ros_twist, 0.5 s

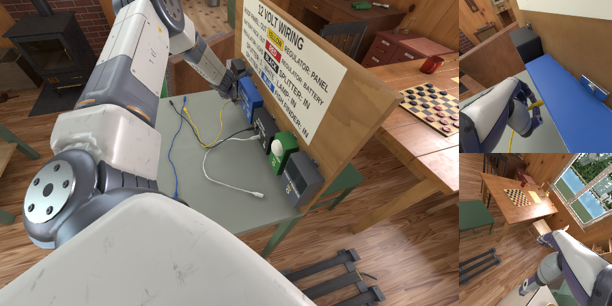R 427 -487 561, 0 0 -100, 100 0 0, 96, tips 15 -12 123, 21 106 124, 4 106 125, -13 107 122, -28 104 102. L 639 527 74, 27 -19 -94, -57 -82 1, 1, tips 18 -35 105, 19 -56 108, 7 -45 63, -10 -43 56, -22 -42 51. Base. Head 44 52. Camera 103 54 616, 45 42 -79, 69 -72 0

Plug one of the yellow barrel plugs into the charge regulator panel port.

right_twist: {linear: {x: 0.000, y: 0.000, z: 0.000}, angular: {x: 0.00, y: 0.00, z: 0.00}}
right_gripper: {position: 0.096}
right_thumb: {thumb_x: 0.000, thumb_y: 0.000, thumb_z: 0.000}
right_index: {index_x: 0.000, index_y: 0.000, index_z: 0.000}
right_middle: {middle_x: 0.000, middle_y: 0.000, middle_z: 0.000}
right_ring: {ring_x: 0.000, ring_y: 0.000, ring_z: 0.000}
right_little: {little_x: 0.000, little_y: 0.000, little_z: 0.000}
left_twist: {linear: {x: -0.014, y: 0.014, z: -0.004}, angular: {x: 0.00, y: 0.00, z: 0.00}}
left_gripper: {position: 0.000}
left_thumb: {thumb_x: 0.000, thumb_y: 0.000, thumb_z: 0.000}
left_index: {index_x: 0.000, index_y: 0.000, index_z: 0.000}
left_middle: {middle_x: 0.000, middle_y: 0.000, middle_z: 0.000}
left_ring: {ring_x: 0.000, ring_y: 0.000, ring_z: 0.000}
left_little: {little_x: 0.000, little_y: 0.000, little_z: 0.000}
cmd_vel: {linear: {x: 0.000, y: 0.000}, angular: {z: -0.002}}
head: {pan: 0.00, tilt: 0.00}
